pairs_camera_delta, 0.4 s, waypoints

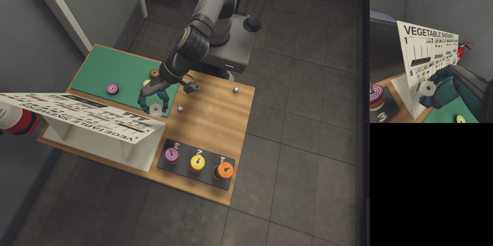R -88 -40 567, 0 67 74, -100 4 -3, 33, tips 13 15 104, 18 61 105, 3 61 105. Base. Camera 690, 1 -34 -94

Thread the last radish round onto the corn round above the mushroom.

position x=+68 y=+65 z=-49 rotation rx=+0.0 ry=-6.3 rz=-18.2 grip=-15 thumb thumb_x=+1 thumb_y=+14 thumb_z=-3 index index_x=-1 index_y=-8 index_z=-2 middle middle_x=+0 middle_y=-3 middle_z=-1 | base forward=+0 left=+0 turn_left=+0.0
